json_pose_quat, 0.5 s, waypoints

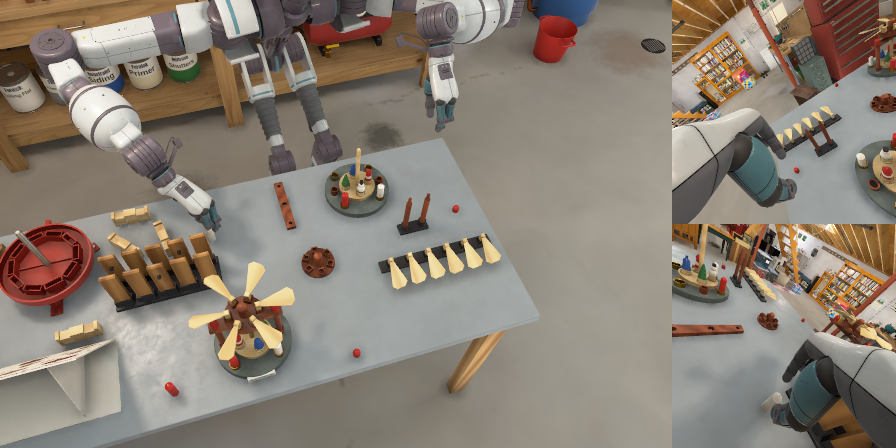R 586 -473 89, 6 4 -100, 87 49 7, 25, tips 21 27 153, 22 90 155, 9 54 93. L 656 194 276, 5 -1 -100, -99 13 -5, 22, tips 21 -28 153, 22 -87 154, 9 -54 93. Base. Camera 1475 -479 1299, -50 23 -83, 42 91 0
{"right": {"position": [0.586, -0.473, 0.089], "rotation": [0.015, 0.503, 0.863, 0.032], "gripper": 0.025, "thumb": [0.021, 0.027, 0.153], "index": [0.022, 0.090, 0.155], "middle": [0.009, 0.054, 0.093]}, "left": {"position": [0.656, 0.194, 0.276], "rotation": [0.015, -0.658, 0.752, -0.023], "gripper": 0.022, "thumb": [0.021, -0.028, 0.153], "index": [0.022, -0.087, 0.154], "middle": [0.009, -0.054, 0.093]}, "base": [0.000, 0.000, 0.000]}

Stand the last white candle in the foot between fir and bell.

{"right": {"position": [0.589, -0.474, 0.057], "gripper": 0.014, "thumb": [0.021, 0.033, 0.153], "index": [0.023, 0.079, 0.155], "middle": [0.009, 0.054, 0.092]}}
